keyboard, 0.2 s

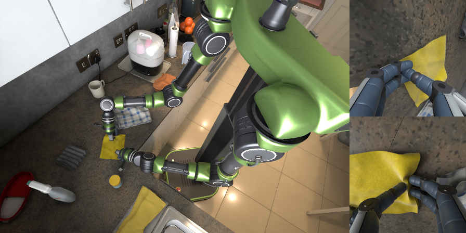R -281 976 466, 0 100 -3, -4 3 100, 4, tips 0 -10 146, 12 11 147, -12 11 147. L -226 979 346, -52 82 25, -74 -58 35, 0, tips 0 -1 142, 12 0 144, -12 1 144. Base. Camera 1903, 7 84 54, 100 -9 0

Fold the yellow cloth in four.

R> s1 x2 thumb 0 -2 0 index 0 -3 0 middle 0 -3 0
